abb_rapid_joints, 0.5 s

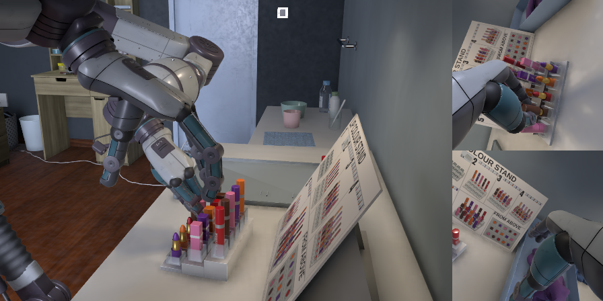R joints 106 76 -85 136 -127 72 -114, 581 -280 252, 0 0 -100, 100 0 0, 119, tips 21 -14 152, 30 130 154, 6 130 155. L joints 88 40 -100 134 10 -82 50, 533 20 75, 35 29 -89, -72 69 -6, 4, tips 22 -40 153, 24 -74 155, 9 -55 79. Torso joints 476. Base. Camera 793 -796 462, -22 93 -30, 97 23 0
T_ROB_R: MoveAbsJ [105.5,75.5,-85.4,135.7,-127.0,72.0,-114.3], vmax, fine, tool0;
T_ROB_R: g_MoveTo 119.0;
T_ROB_R: Set_thumb [21.3,-13.6,151.9];
T_ROB_R: Set_index [29.9,129.6,153.6];
T_ROB_R: Set_middle [5.7,130.3,154.5];
T_ROB_L: MoveAbsJ [87.8,39.6,-99.6,134.1,10.0,-81.8,50.2], vmax, fine, tool0;
T_ROB_L: g_MoveTo 4.2;
T_ROB_L: Set_thumb [22.0,-40.2,152.8];
T_ROB_L: Set_index [23.9,-74.1,154.6];
T_ROB_L: Set_middle [8.6,-55.4,79.1];
Set_torso [476.0];
Set_base [0.0,0.0,0.0];

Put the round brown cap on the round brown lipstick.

T_ROB_R: Set_thumb [21.2,-13.5,151.9];
T_ROB_R: Set_index [30.0,129.5,153.6];
T_ROB_L: MoveAbsJ [87.2,40.1,-99.6,133.7,9.7,-80.4,50.6], vmax, fine, tool0;
T_ROB_L: g_MoveTo 0.0;
T_ROB_L: Set_thumb [24.9,-57.2,147.7];
T_ROB_L: Set_index [26.5,-58.4,149.5];
T_ROB_L: Set_middle [8.6,-55.4,79.0];
Set_base [0.0,-0.1,0.0];
